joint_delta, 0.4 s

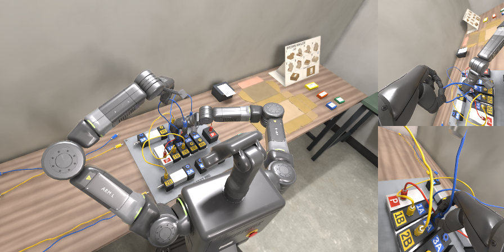R joints 91 37 -99 102 75 -40 30, 493 -26 905, -6 16 -99, 71 70 7, 6, tips 14 33 124, 24 52 125, 5 57 125, -10 43 56, -22 41 51. L joints 139 40 -98 104 106 -60 31, 445 56 1243, 14 -12 -98, -76 62 -19, 0, tips 18 -39 107, 20 -52 109, 7 -45 63, -10 -43 56, -22 -42 51. Torso joints 275. Base. Camera -171 291 1863, 56 -32 -76, -39 -92 10

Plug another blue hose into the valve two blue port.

R486500495496485509502494t502522492i497490496m500491495r500500500l501499501 L500500500499500500499500t500492495i501509494m500500501r500501500l500500500 B500500500
